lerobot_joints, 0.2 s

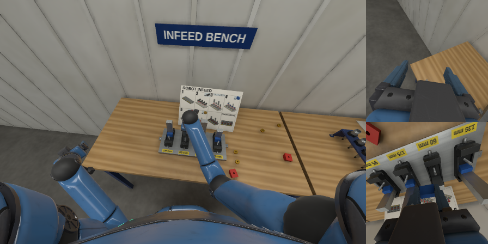R joints -22 18 98 -9 -104 -146, 551 -59 152, 25 -7 -97, 26 97 0, 38. L joints 43 -10 138 0 -75 4, 393 508 265, 58 55 -60, 71 -70 5, 94. Torso joints 783. Base. Camera 105 -1 851, 61 -2 -80, -3 -100 0
{"right_j1.pos": -22.4, "right_j2.pos": 18.0, "right_j3.pos": 97.7, "right_j4.pos": -9.3, "right_j5.pos": -103.6, "right_j6.pos": -145.6, "right_grip.pos": 40, "left_j1.pos": 43.0, "left_j2.pos": -9.7, "left_j3.pos": 137.6, "left_j4.pos": -0.2, "left_j5.pos": -74.6, "left_j6.pos": 3.8, "left_grip.pos": 100, "t1.pos": 782.6, "forward.pos": 0.0, "left.pos": 0.0, "turn_left.pos": 0.0}

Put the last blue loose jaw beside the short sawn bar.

{"right_j1.pos": -23.7, "right_j2.pos": 19.7, "right_j3.pos": 91.9, "right_j4.pos": -8.6, "right_j5.pos": -98.3, "right_j6.pos": -148.6, "right_grip.pos": 0, "left_j1.pos": 43.0, "left_j2.pos": -9.8, "left_j3.pos": 137.6, "left_j4.pos": -0.1, "left_j5.pos": -74.6, "left_j6.pos": 3.8, "left_grip.pos": 100, "t1.pos": 782.6, "forward.pos": 0.0, "left.pos": 0.1, "turn_left.pos": 0.0}
